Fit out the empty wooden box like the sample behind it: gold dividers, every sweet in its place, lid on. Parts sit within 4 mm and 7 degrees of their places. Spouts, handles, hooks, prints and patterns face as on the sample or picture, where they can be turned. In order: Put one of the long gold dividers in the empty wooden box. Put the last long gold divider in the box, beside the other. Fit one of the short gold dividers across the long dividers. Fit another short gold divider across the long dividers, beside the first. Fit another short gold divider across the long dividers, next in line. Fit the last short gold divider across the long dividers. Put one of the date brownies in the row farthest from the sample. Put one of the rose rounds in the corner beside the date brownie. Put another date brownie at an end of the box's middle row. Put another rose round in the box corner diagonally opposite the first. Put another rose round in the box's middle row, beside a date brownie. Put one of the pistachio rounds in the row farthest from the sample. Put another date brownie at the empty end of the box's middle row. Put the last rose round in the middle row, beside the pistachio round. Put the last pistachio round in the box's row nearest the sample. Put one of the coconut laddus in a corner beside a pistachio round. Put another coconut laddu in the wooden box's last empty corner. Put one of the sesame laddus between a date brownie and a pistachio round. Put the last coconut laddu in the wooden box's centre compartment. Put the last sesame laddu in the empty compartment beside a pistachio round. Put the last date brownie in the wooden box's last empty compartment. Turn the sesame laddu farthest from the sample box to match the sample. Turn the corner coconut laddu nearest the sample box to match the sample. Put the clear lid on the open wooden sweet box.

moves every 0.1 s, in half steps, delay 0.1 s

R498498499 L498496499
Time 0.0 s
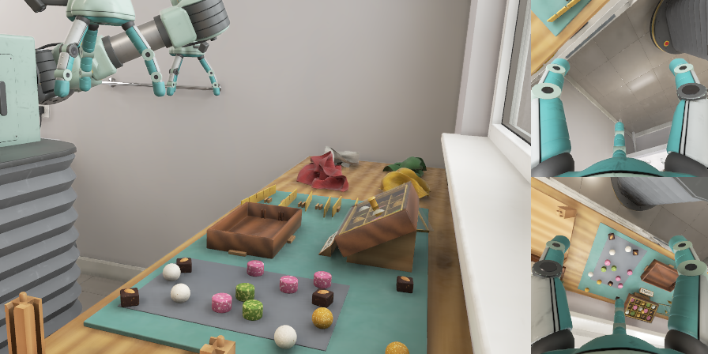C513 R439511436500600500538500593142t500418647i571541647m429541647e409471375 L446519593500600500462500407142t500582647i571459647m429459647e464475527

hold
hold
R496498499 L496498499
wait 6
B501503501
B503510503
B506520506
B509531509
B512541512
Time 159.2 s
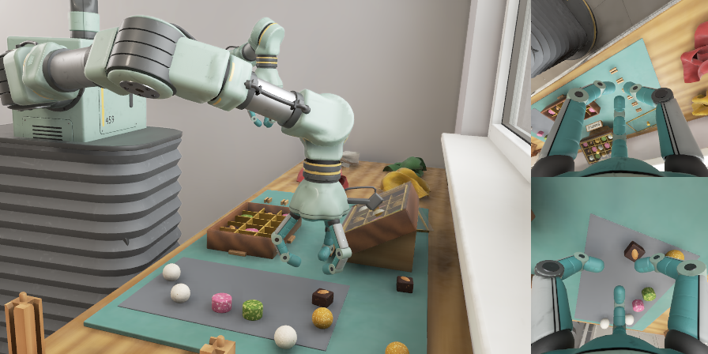C513 R524581436499600500449500414047t500468632i527515632m473516632e459501419 L501540597500600500531500595015t500515647i514492647m487492647e470502656

R504516478
R500520492
R498516499
hold
R498502501
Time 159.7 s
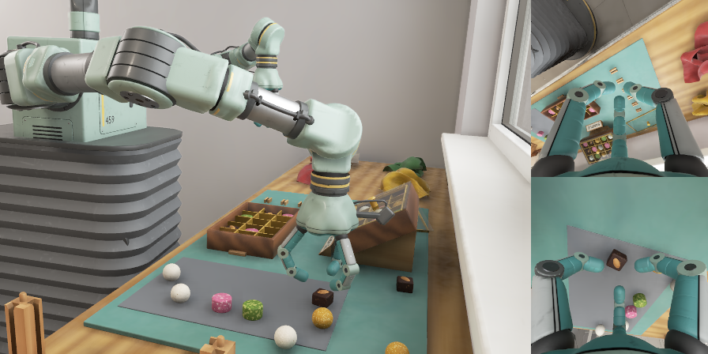C513 R525585432500600500447500415047t500468632i527515632m473516632e459504419 L500540597500600500531500595015t500515647i514492647m487492647e470502656

hold
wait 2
R498502499
R496506499500502500500
R496512501
R496516501
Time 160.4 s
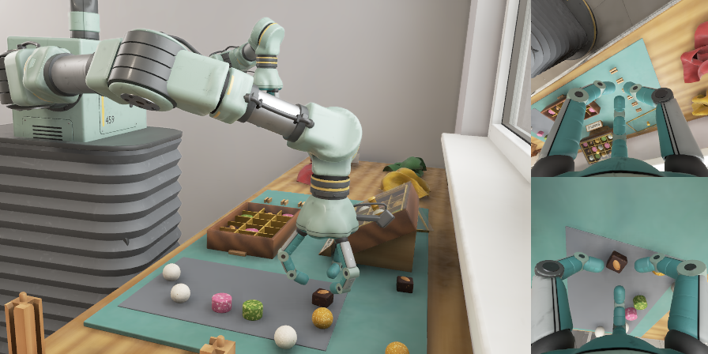C513 R525586432500600500446500416047t500468632i527515632m473516632e459504420 L500540597500600500531500595015t500515647i514492647m487492647e470502656

R498516501
R498514499
R498510499
R496508499t500503500i497498500m504498500
Rt500504500i496498500
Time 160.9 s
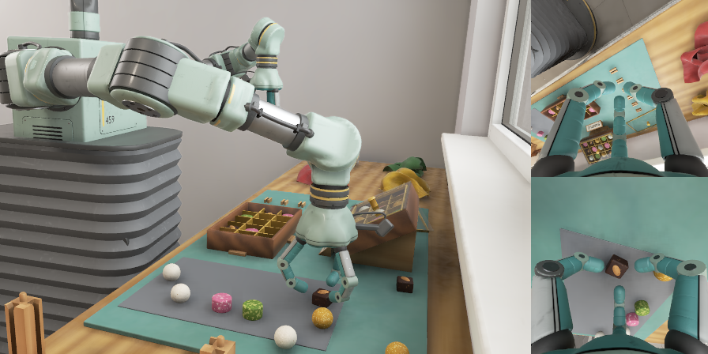C513 R525590432500600500446500416047t500468632i527515632m473516632e460507420 L501540597500600500531500595015t500515647i514492647m487492647e470502656

Rm504498500
Rt500504500i496498500m504498500
Rt500505500i496498500m504498500
R498498501m504498500
Rt500503500i496498500m504497500
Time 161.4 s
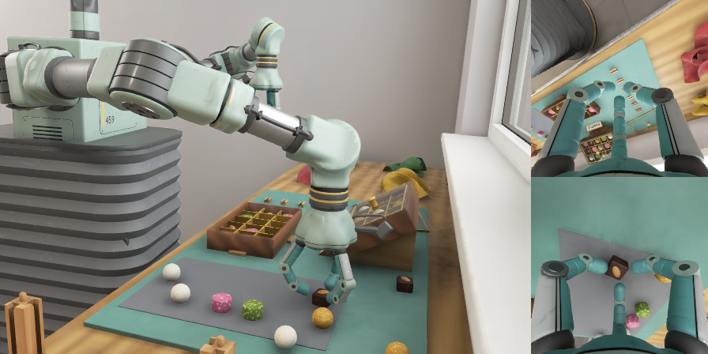C513 R525590432500600500446500416033t500475632i521512632m479512632e460507420 L500540597500600500531500595015t500515647i514492647m487492647e470502656

Rt500503500i496498500m504497500
Rm504497500
Rt500499500i500500501m501500500
Rt500501499i497498498m503498498
Rm504498497
R496498501t500503499i496498498
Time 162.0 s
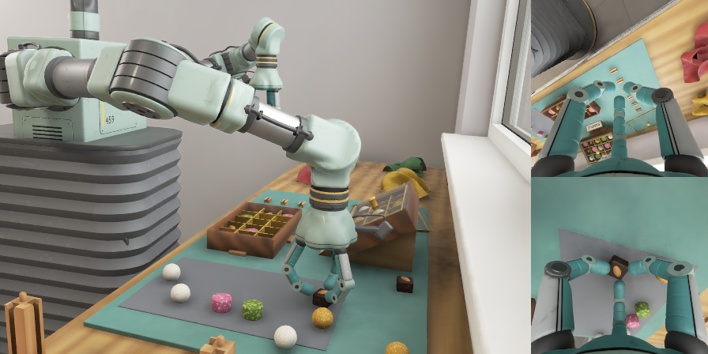C513 R525590432500600500446500416028t500477632i519511633m482510633e460507420 L500540597501600500531500595015t500515647i514492647m487492647e470502656

R490486509500506500500m504498498
R483472522500514500500
R470448546500530500500
R458432571502546499500
R445436596500562500500
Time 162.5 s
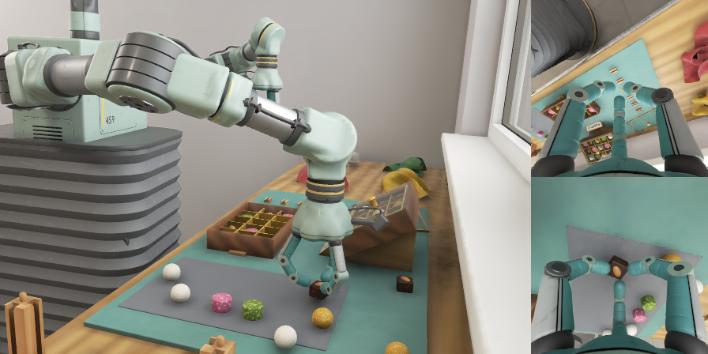C513 R522585437500600500437500422027t500477633i519511633m482510632e457501418 L501540597500600500531500595015t500515647i514492647m487492647e470502656

R435452611500572500500i496497498
R429474619501576502500t500503498m504497498
R429488621502578501500
R429496621502580501500e519494523
R429498621500580500500e529498533
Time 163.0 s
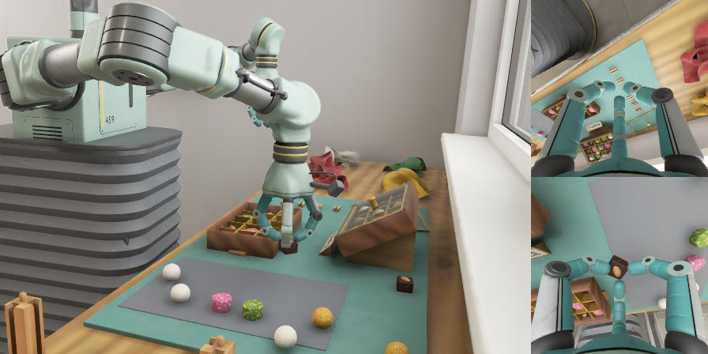C513 R508578461500600500406500466027t500477632i518510633m482510633e457495419 L500540597500600500531500595015t500515647i514492647m487492647e470502656

R431498618500578500500
R433498612500574500500
R443498596502564499500
R454498576502552501500
R469500551501536502500
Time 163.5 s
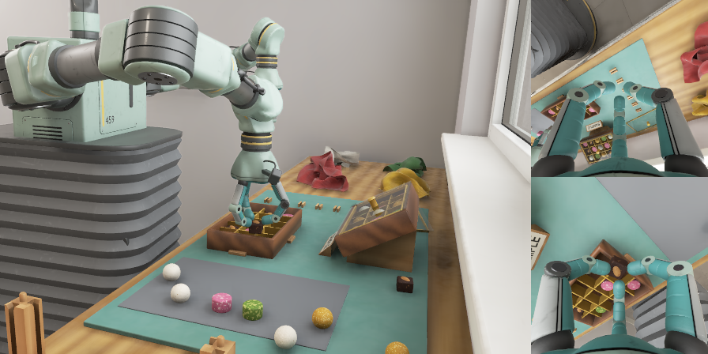C513 R494578486500600500402500519027t500477632i519510633m482510633e464497427 L500540597500600499531500595015t500515647i514492647m487492647e470502656

R481504528500522500500
R489514514
R493522504
R496526499
R498524499
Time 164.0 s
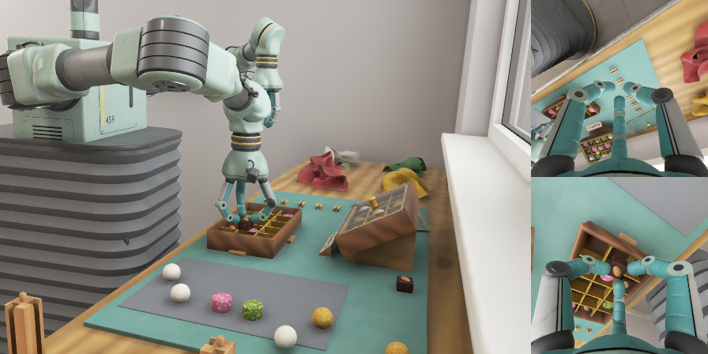C513 R491580491500600500405500532027t500477632i519510633m482510633e466500429 L500540597500600500531500595015t500515647i514492647m487492647e470502656

R499516498
R498510499
hold
R498500499
hold
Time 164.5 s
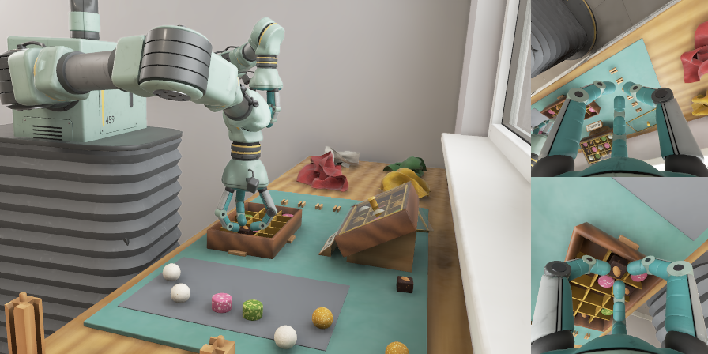C513 R491584491500600500405500532027t500477632i519510633m482510633e466501429 L501540597500600500531500595015t500515647i514492647m487492647e470502656

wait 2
R498498499
R498500501500498500500
hold
R498502499t500502499i496499498m503499498
R498500499t500501500i499500500m501500500
Rt500499500i501500500m499500500
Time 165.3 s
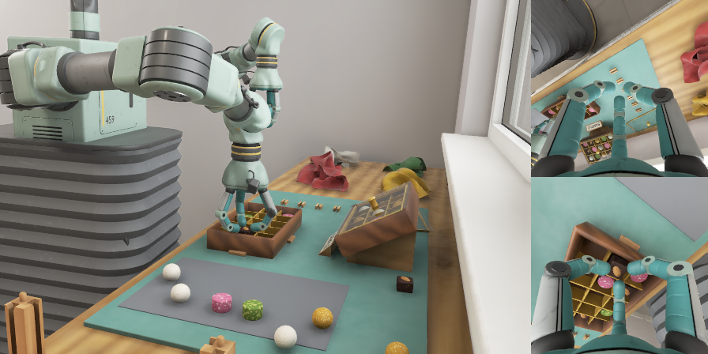C513 R491584491500600500405500531027t500477632i518510633m482510633e466502429 L501540597500600500531500595015t500515647i514492647m487492647e470502656

Rt500497500i502501500m498501500
Rt500496500i504502500m496502500
Rt500496500i505503500m494503500
Rm496503500
Rt500499500
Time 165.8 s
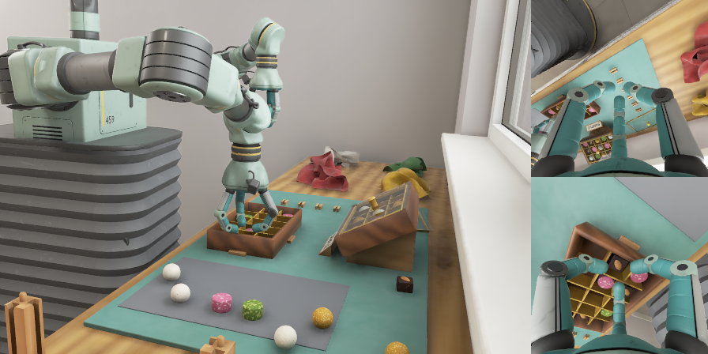C513 R491584491500600500405500531037t500473632i523513633m477512633e466502429 L500540597500600500531500595015t500515647i514492647m487492647e470502656

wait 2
R497496497t500497500i502502500m497502500
R496490487500496500500
R494484473500492500500
R492486444500484500500
R488490416502478499500
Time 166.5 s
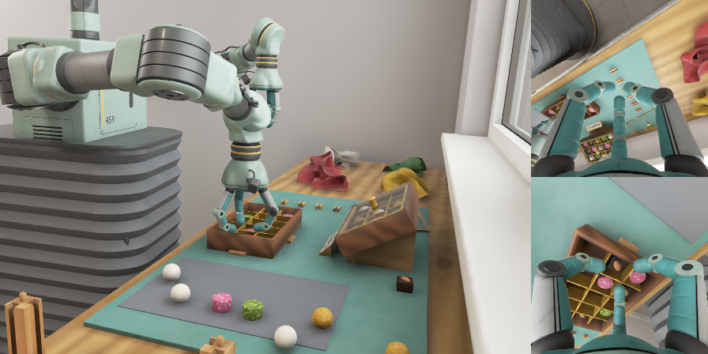C513 R491583489500600500404500529044t500470632i526515633m474515633e465501428 L501540597500600499531500595015t500515647i514492647m487492647e470502656

R486496387500470500500
R482498370500466500500
R482498361500462500500
R481498359500462500500e411488426
R483498359500462500500e415486438
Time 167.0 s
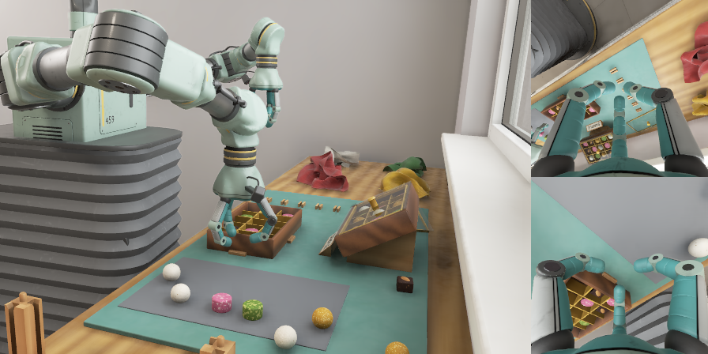C513 R488582463500600500400500504044t500470632i526515633m474515633e447498408 L500540597500600500531500595015t500515647i514492647m487492647e470502656

R482498361500462500500
R484498367500464500500
R484496375500466500500
R486498398498472501500
R489498422498478501500
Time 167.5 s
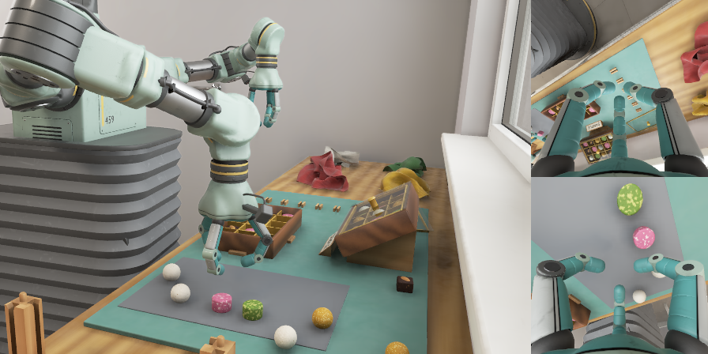C513 R486582434500600501403500478044t500470632i526515633m474515633e430497397 L500540597501600500531500595015t500515647i514492647m487492647e470502656

R493504454498486501500
R495510476
R497514490e499520496
R497512497e501522498
R498506501e501520498
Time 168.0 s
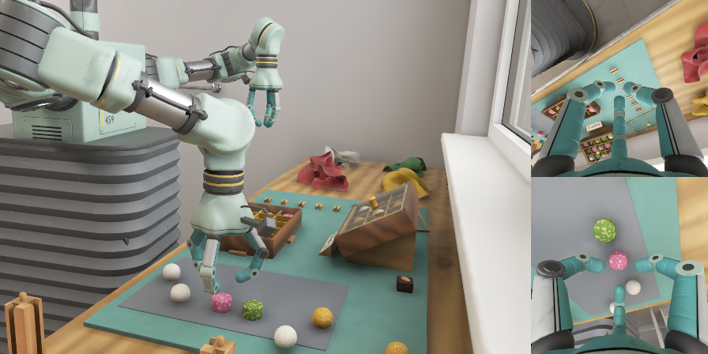C513 R485584425499600500405499470044t500470632i526515633m474515633e427499396 L500540597500600500531500595015t500515647i514492647m487492647e470502656

Re504508501
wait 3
R498498501
hold
hold
R499498502
hold
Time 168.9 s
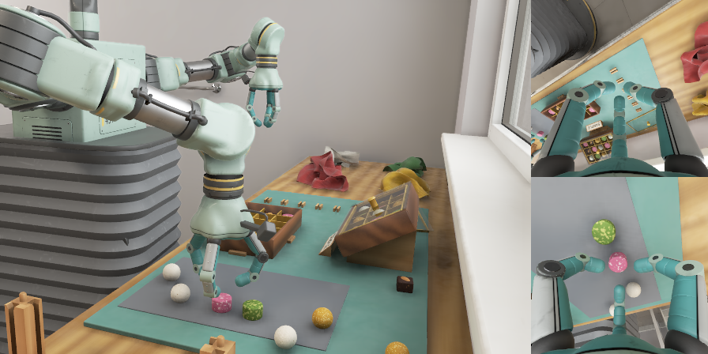C513 R485585425499600500405499470044t500470632i526515633m474515633e427500396 L500540596500600500531500595015t500515647i514492647m487492647e470502656

hold
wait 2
R498502499499498498500
R498508499
R498514499
R500516500502500499500
